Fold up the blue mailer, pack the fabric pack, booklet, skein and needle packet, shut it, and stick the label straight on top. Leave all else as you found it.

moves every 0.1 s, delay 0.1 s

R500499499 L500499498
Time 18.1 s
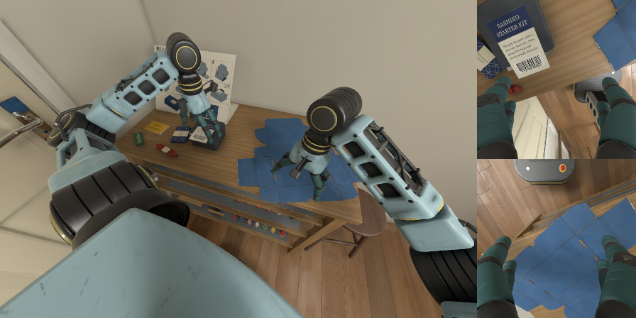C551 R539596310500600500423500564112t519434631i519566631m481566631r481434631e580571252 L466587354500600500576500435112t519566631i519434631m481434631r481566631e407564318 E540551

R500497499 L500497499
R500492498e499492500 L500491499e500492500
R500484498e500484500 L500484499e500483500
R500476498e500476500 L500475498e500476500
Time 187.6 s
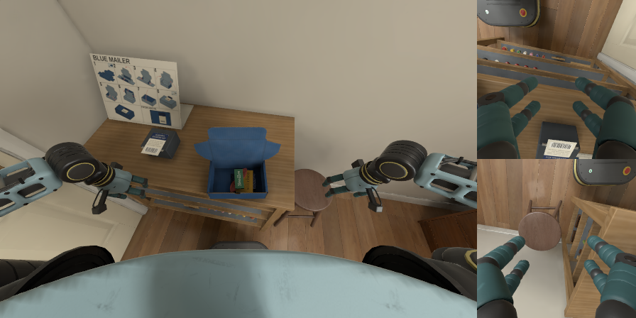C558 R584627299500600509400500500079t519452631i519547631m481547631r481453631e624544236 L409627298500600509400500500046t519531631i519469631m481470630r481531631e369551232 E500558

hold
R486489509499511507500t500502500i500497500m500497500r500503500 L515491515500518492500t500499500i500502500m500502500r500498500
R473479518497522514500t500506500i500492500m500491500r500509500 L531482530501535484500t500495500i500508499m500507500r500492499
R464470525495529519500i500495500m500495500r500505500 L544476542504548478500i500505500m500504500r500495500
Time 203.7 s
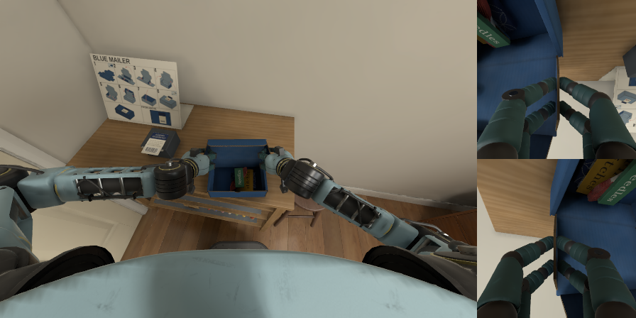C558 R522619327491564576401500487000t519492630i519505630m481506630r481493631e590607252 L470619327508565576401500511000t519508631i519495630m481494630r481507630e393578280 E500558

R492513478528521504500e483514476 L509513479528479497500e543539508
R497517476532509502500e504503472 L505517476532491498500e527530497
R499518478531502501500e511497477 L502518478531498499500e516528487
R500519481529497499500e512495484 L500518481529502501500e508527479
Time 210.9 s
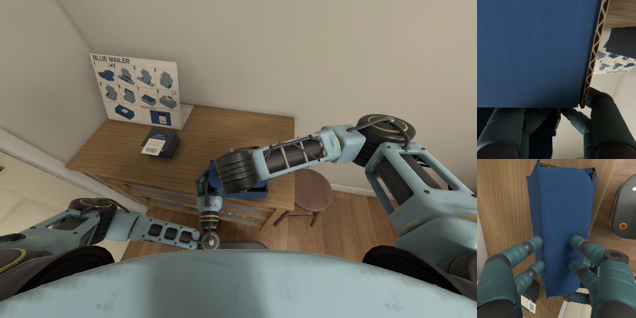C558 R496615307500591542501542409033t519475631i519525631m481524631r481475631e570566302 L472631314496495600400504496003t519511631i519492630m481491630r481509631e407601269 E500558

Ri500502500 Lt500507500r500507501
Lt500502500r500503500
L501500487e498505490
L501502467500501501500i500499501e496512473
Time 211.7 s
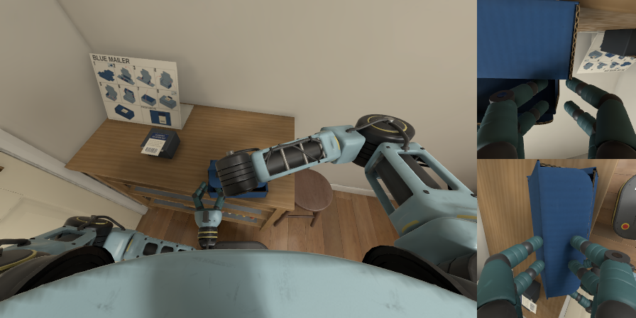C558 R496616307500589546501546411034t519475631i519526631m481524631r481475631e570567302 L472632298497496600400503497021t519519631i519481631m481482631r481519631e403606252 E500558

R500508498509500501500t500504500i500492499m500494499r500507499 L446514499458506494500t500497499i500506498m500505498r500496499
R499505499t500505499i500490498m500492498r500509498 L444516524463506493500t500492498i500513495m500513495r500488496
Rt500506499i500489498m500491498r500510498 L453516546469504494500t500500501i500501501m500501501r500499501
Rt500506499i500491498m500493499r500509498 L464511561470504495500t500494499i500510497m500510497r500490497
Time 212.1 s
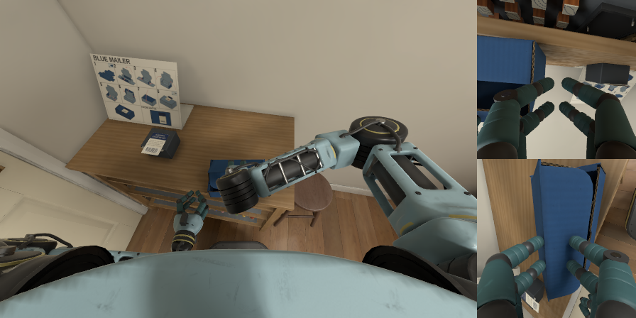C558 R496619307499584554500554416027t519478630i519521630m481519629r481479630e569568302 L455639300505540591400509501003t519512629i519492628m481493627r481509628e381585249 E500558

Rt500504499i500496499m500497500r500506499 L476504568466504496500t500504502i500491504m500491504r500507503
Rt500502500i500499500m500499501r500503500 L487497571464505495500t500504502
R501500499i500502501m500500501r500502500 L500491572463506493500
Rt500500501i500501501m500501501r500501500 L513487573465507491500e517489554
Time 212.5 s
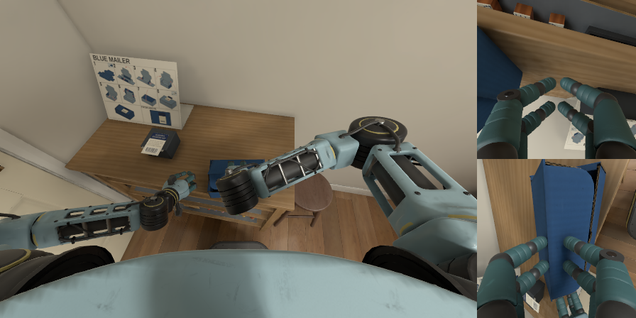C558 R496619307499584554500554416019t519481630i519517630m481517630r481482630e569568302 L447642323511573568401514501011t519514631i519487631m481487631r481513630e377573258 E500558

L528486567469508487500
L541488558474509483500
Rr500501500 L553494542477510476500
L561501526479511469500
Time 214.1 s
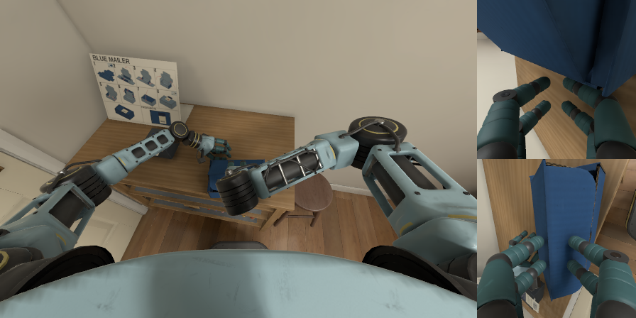C558 R496619306499584554500554416033t519476631i519525631m481523630r481476631e569568301 L484645347577564501436577499015t519515631i519484631m481484631r481515631e405587283 E500558

Rm500503501 L501500498
hold
hold
Rm500500501
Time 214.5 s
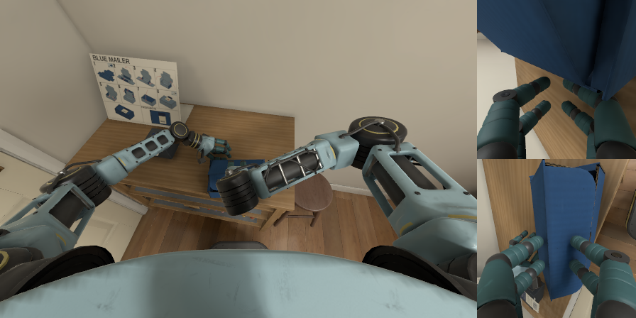C558 R496619306499584554500554416033t519476631i519525631m481526631r481476631e569568301 L484645347577564501436577499015t519515631i519484631m481484631r481515631e405587283 E500558

Ri500499500m500499500 L501500498
L501499495
R501501500501500500500i500499499m500498499 L500499492
R501504501505500500500 L500499490
R501508502509500500500 L500500490
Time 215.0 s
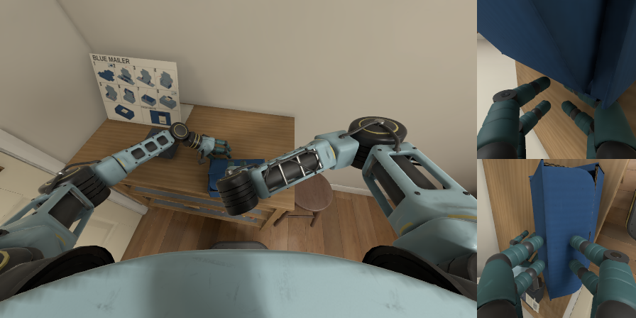C558 R496619306499584554500554416033t519476631i519524631m481525631r481476631e569568301 L484645346577564501436577499015t519515631i519484631m481484631r481515631e404587282 E500558

R500511503514500500500 L501500493
R500513504517500500500
R500512503519500500500
R501511502517500500500i500500501m500501501 L501499498500500500500
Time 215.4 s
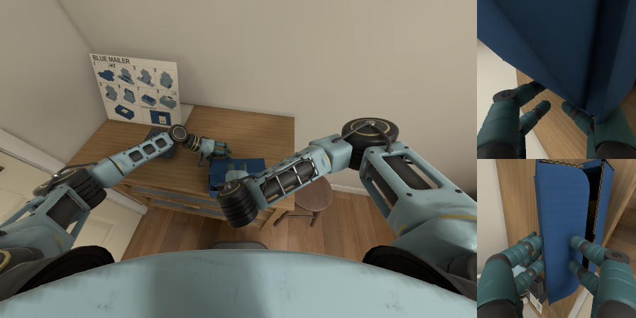C558 R496622308499575566501566425033t519475631i519524630m481524630r481475631e566569301 L484645344577564501436577499015t519515631i519484631m481484631r481515631e403588281 E500558

R501512500511500500500
R501514499
R501515498
R501514497i500501500
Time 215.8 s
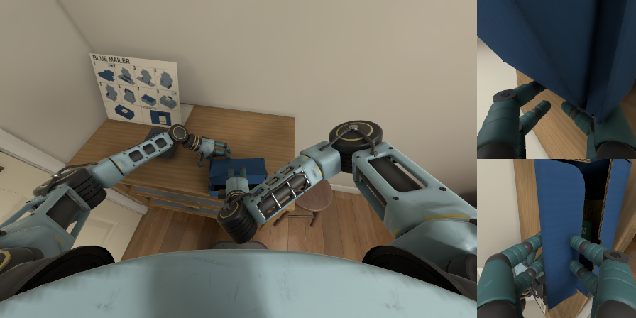C558 R496626308499564576501576436033t519475631i519524631m481524631r481475631e562572301 L484645343577564500436577500015t519516631i519484631m481484631r481515631e403587281 E500558

R501512496499500500500
R501511495498500500500
R501509494495500500500r500501501
R501508494492500500500 Li500500499
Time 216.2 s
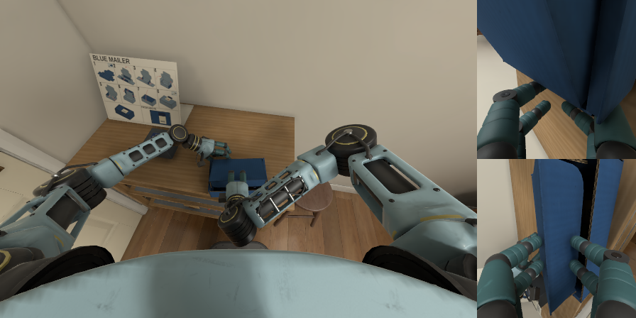C558 R496630307499565576501576435034t519475631i519525631m481526631r481475631e561574300 L484645343577564500436577500015t519516631i519484631m481484631r481515631e403587281 E500558

R501507494486500500500
R501506494481500500500t500502500m500498500
R501505494476500500500t500503500i500499500r500503499
R501504495473500500500 Li500500501
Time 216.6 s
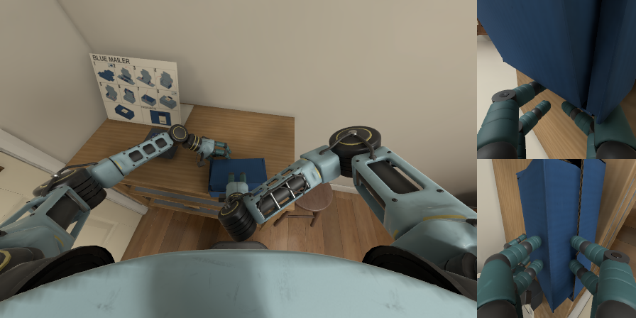C558 R496633305499577563501563423033t519474631i519523631m481523631r481474632e566574300 L484645343577564500436577500015t519516631i519485630m481484631r481515631e403588281 E500558

R501503496472500500500r500503499
R501504496472500500500i500504501
R501505497475500500500m500504501
R500505497479500501500m500506501
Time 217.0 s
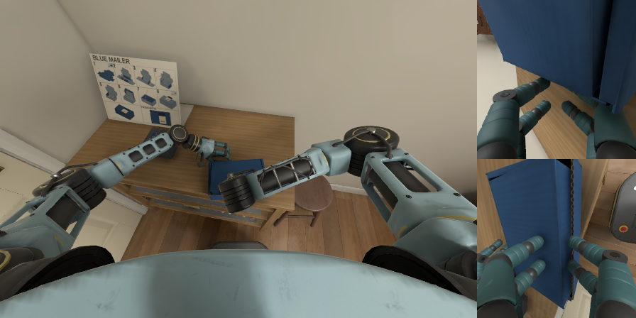C558 R496634303500592539501539408030t519476631i519523631m481521631r481477631e570573299 L484645343577564501436577499015t519516631i519484631m481484631r481515631e403588281 E500558

R500506498483500501500i500501500m500507501
R501506499487500500500t500501499m500504500r500499500
R501506499492500500500i500499500m500500499
R501505498
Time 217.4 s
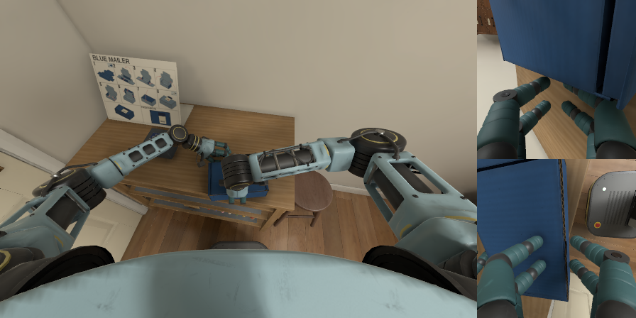C558 R496636302500599516501516401033t519476631i519525631m481526631r481477631e572574298 L484645343577564501436577499015t519516631i519484631m481484631r481515631e403587281 E500558

Rm500499500r500499500
Rt500499500
Rt500499501
Rt500499501r500500501
hold
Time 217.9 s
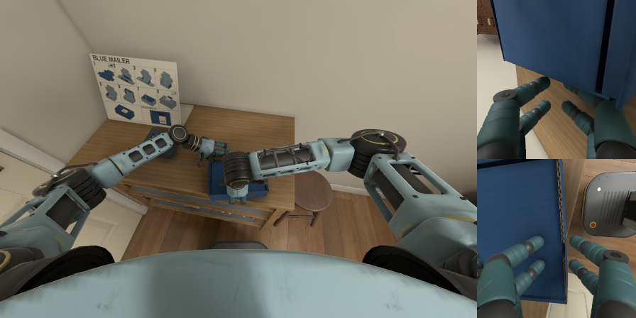C558 R496637302500599515501515401033t519475631i519524631m481525631r481475631e572574298 L484645343577564501436577499015t519516631i519484631m481484631r481515631e403587281 E500558

hold
Rt500498500
L500499500
hold
Rt500501500
Rt500501500 L501499500
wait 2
R500500500 L501500500
R500489500 L500500506
R503479501499500500500i500499500m500499500r500501500 L497498513502501502500t500503500i500497500m500497500r500504500
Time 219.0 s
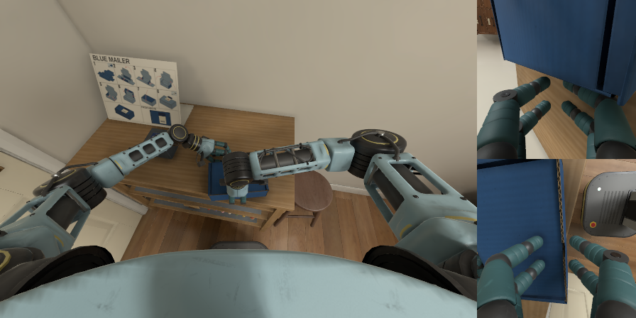C558 R496637302500599514501514401033t519475631i519524631m481525631r481476631e572574298 L484645344577564501436577499015t519516631i519484631m481484631r481515631e403588282 E500558

R519477508496500500500t500505499i500491498m500491498r500509498 L480487518513504511500
R536482517494500500500t500511497i500483495m500483495r500517495 L460476517526509521500t500505500i500495500m500495500r500506500
R549488523492500500500t500505500i500496500m500496500r500504500 L444472508534515529500t500504500i500495500m500495500
R552490525491500500500t500502500i500497500m500497500r500503500 L440475497535519532500t500503500e458463484
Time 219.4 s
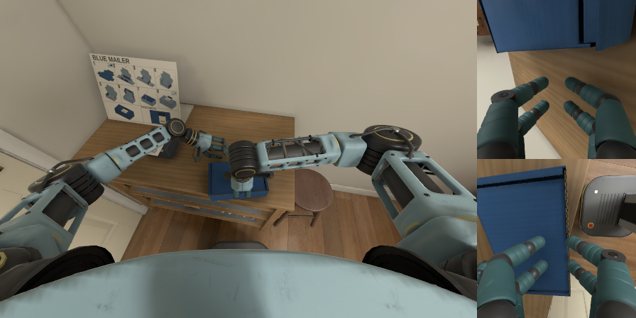C559 R504630306499600509501510400015t519482629i519514629m481515629r481486629e583569296 L475641350566574509426564518023t519520631i519481632m481481631r481520631e396580281 E500558

R553491526491500499500t500506498i500491497m500491497r500510497 L441482485532523532500
R553491527491500499500t500503501i500498501m500498501r500502501 L444487477529526531500r500501500
R553491527491500499500i500500502 L447491470527528529500
R550491525491500500500t500501502m500503503 L447493466526529527500
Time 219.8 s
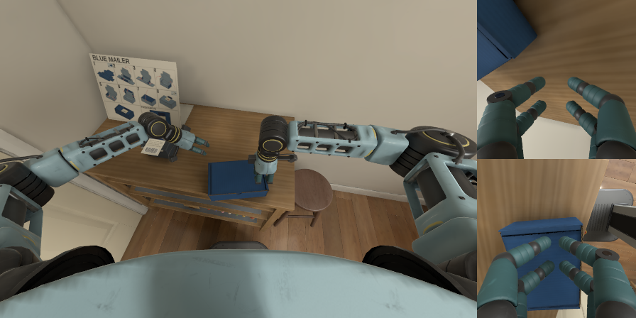C558 R523627315499600498501498400008t519486630i519510629m481511629r481490629e596565290 L454635346540588527420519557028t519522631i519478632m481478631r481522631e382569271 E500558

R535493516t500502499i500496499m500496499r500504499 L445495463527529524500
Rt500501500i500501500m500501500r500499500 L442498462529528522500
R504499501m500501501r500499501 L439501464532526521500
L439502467534523520500
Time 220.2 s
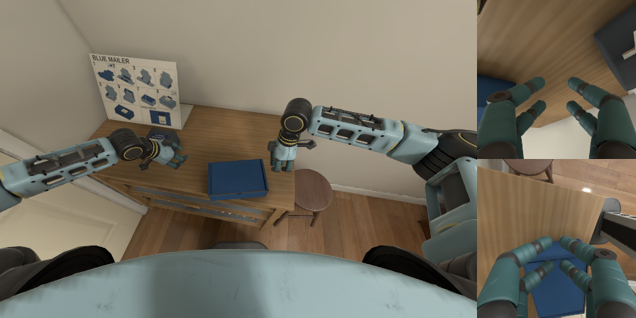C558 R534625321499600491501491400008t519487630i519511630m481512630r481489630e600563287 L433633334527584547445473579028t519522631i519478632m481478631r481522631e371558250 E500558

Ri500501501m500501501 L450502475531518517500
L463503482526513513500
L473504488522509511500
L475505490520507510500
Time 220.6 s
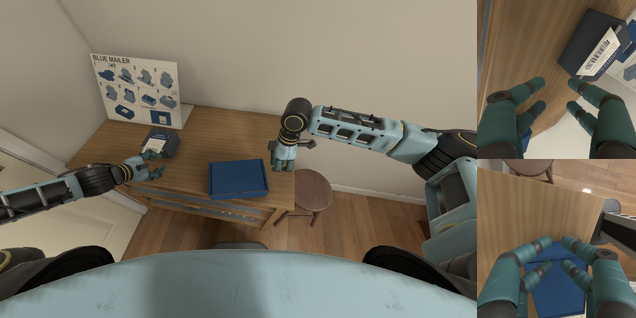C558 R534625321499600492501492400010t519487631i519513631m481513631r481487631e600563288 L416634327523568570470436571028t519522631i519478632m481478631r481522631e370549238 E500558

L476504491520506510500
L477504494523505511500
L481505499528505514500
L485505504533504515500
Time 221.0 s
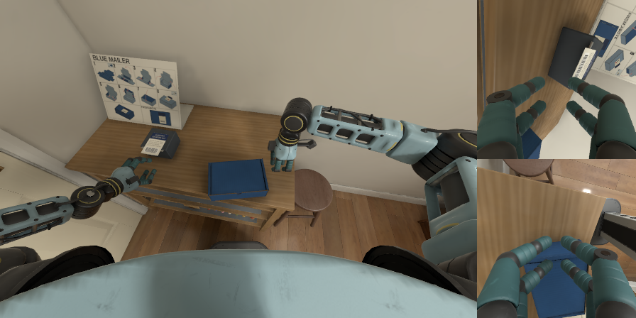C558 R534625321499600492501492400010t519487631i519513631m481513631r481487631e600563288 L407635325521554582482420557028t519522631i519478632m481478631r481522631e370550235 E500558

L486506506535503516500
L490504504528502513500
L495502501516501508500
hold
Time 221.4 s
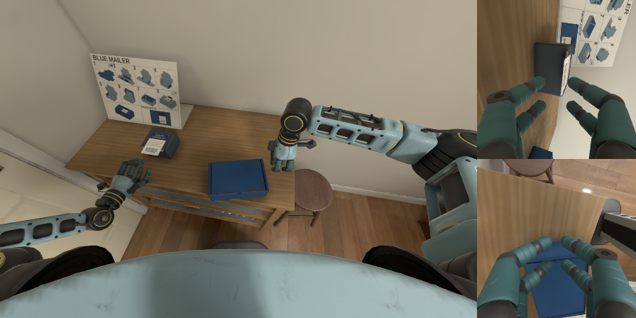C558 R534625321500600492501492400010t519487631i519513631m481513631r481487631e600563287 L402637327518520596502402520028t519522631i519478632m481478631r481522631e371559244 E500558

hold
hold
hold
L501499500
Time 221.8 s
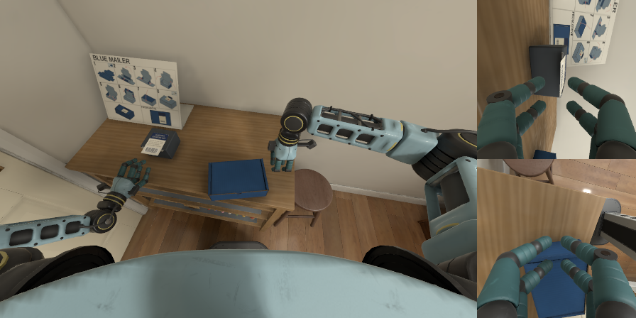C558 R534625321500600492501492400010t519487631i519513631m481513631r481487631e600563288 L401637327518518597503402518028t519522631i519478632m481478631r481522631e371559245 E500558

hold
R501500499 L501498500
hold
R502500499
hold
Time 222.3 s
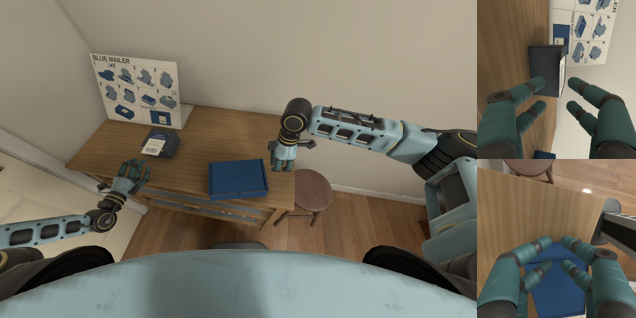C558 R534625321500600492501492400010t519487631i519513631m481513631r481487631e600563287 L402636328518518597503402518028t519522631i519478632m481478631r481522631e371559244 E500558

hold
hold
L503501508
L504502517501501500500
L506502525
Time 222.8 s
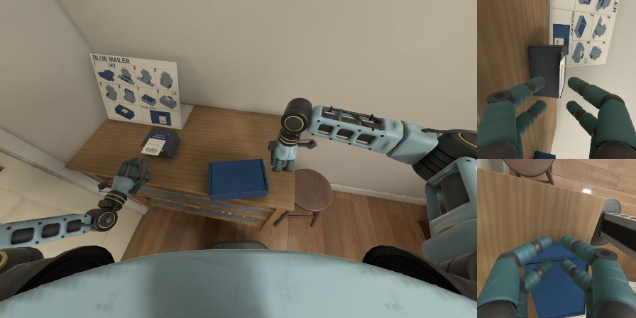C558 R534625321500600492501492400010t519487631i519513631m481513631r481487631e600563287 L402637329518518597503402518028t519522631i519478632m481478631r481522631e371559245 E500558

L505502526
L506500526
L506499524
L504499516
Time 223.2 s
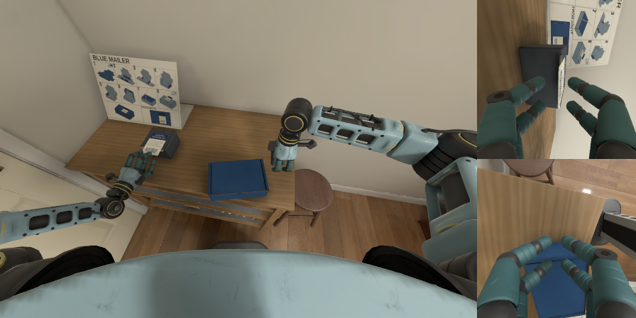C558 R534625321500600492501492400010t519487631i519513631m481513631r481487631e600563287 L404637340519517597503401517028t519522631i519478632m481478631r481522631e373564251 E500558

hold
hold
Lt500495500i500506500m500506500r500495500
hold
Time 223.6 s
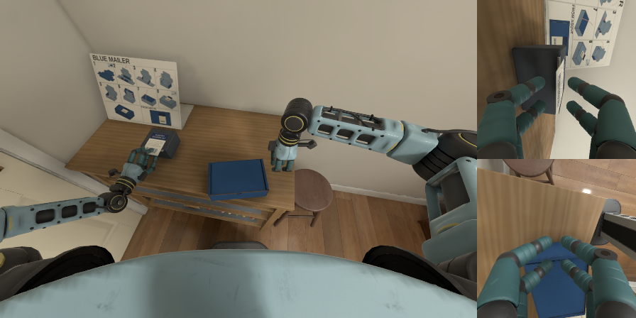C558 R534625321500600492501492400010t519487631i519513631m481513631r481487631e600563287 L404637342518517597503401517026t519521631i519479632m481479631r481521631e373564252 E500558

Lt500495500i500506500m500506500r500495500
Lt500495500i500506500m500506500r500495500
Lt500495500i500506500m500506500r500495500
Lt500495500i500506500m500506500r500495500
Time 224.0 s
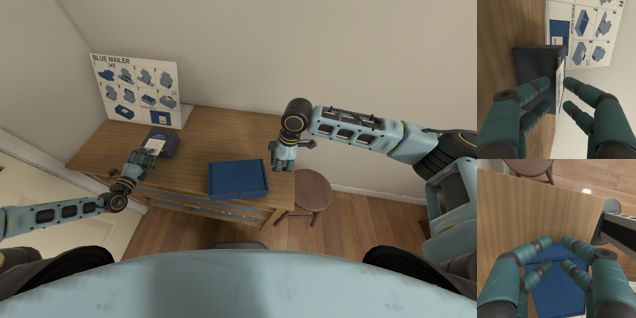C558 R534625321500600492501492400010t519487631i519513631m481513631r481487631e600563287 L404637342518517597503401517013t519515631i519485632m481485631r481516631e373564252 E500558

Lt500495500i500506500m500506500r500495500
Lt500495500i500506500m500506500r500495500
Lt500495500i500506500m500506500r500495500
Lt500495500r500495500
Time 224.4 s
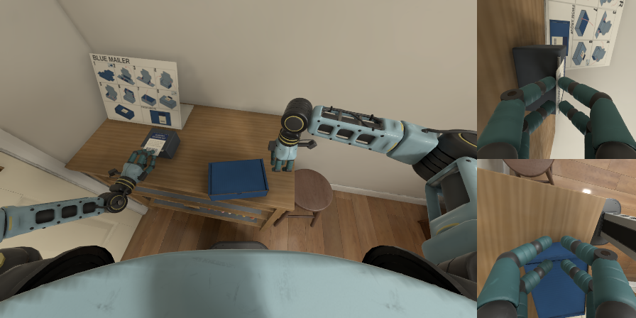C558 R534625321500600492501492400010t519487631i519513631m481513631r481487631e600563287 L404637342518517597503401517000t519508631i519493632m481493631r481509631e373564252 E500558

Lt500500499i500503499r500495500
Lt500497499i500505498m500504498r500497499
Lt500494497i500510495m500509495r500493496
Lt500490496i500514493m500514493r500489494
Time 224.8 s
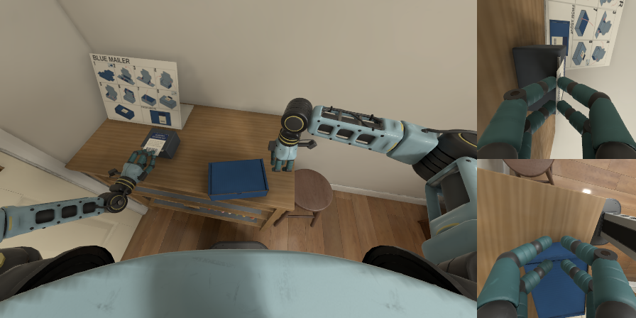C558 R534625321500600492501492400010t519487631i519513631m481513631r481487631e600563287 L404637342518517597503401517000t519507631i519494632m481494631r481508631e373564252 E500558

Li500514493r500488494
Lt500491496
hold
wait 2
L500500498
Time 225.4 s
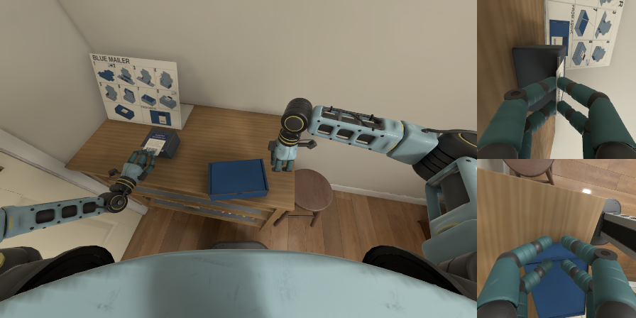C558 R534625321500600492501492400010t519487631i519513631m481513631r481487631e600563287 L404637342518517597503401517000t519507631i519495631m481495631r481507631e373564252 E500558

hold
hold
L500490495
L499481493499500500500
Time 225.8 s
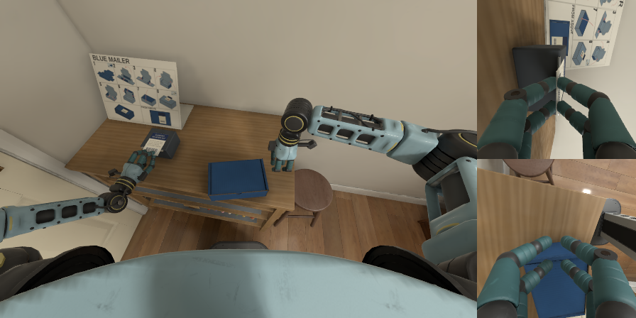C558 R534625321499600492501492400010t519487631i519513631m481513631r481487631e600563287 L404637342518517597503401517000t519507631i519495631m481495631r481507631e373564251 E500558

L499474490498500500500
L499472488
L499472489498500501500
L502474489
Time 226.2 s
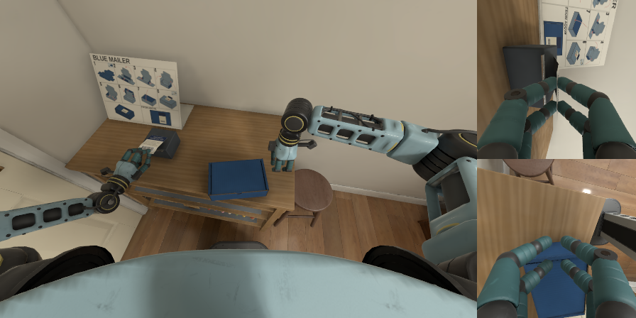C558 R534625321500600492501492400010t519487631i519513631m481513631r481487631e600563287 L404629339518519596503402519000t519507631i519495631m481495631r481507631e371559246 E500558

L519478488498500500500
L538483485499499500500
L552489483499498500500
L557495482499497500500
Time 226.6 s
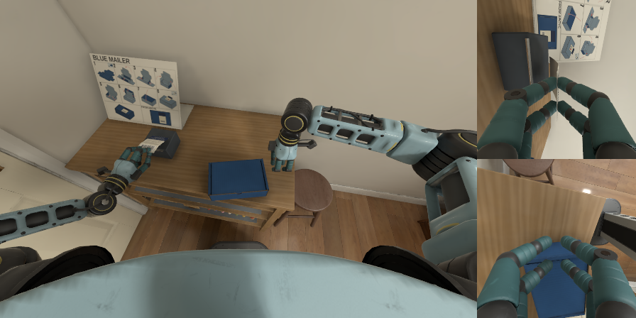C558 R534625321500600492501492400010t519487631i519513631m481513631r481487631e600563287 L414622333516522596504402522000t519507631i519495631m481495631r481507631e370554241 E500558

L558500483498497500500
L558502483498496500500
L557502483498496500500e512529536
L557502482498496500500e516533539
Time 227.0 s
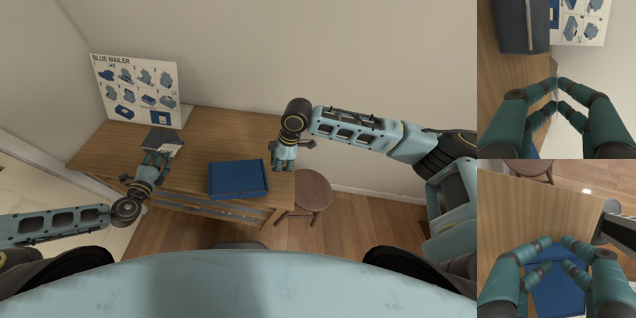C558 R534625321500600492501492400010t519487631i519513631m481513631r481487631e600563287 L434622327511524596502403524000t519507631i519495631m481495631r481507631e372562250 E500558

L557501482498496500500
L558500482498496500500
L558498482498495500500
L557497482498495500500
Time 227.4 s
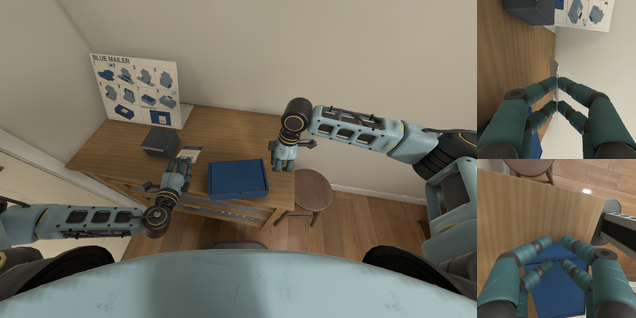C558 R534625321500600492501492400010t519487631i519513631m481513631r481487631e600563287 L454622321506527596501404527000t519507631i519495631m481495631r481507631e381576264 E500558

L557497481498495500500
L556497481498496500500e555542528
L557497481498496500500e559541521
L557497481499496500500e560544506
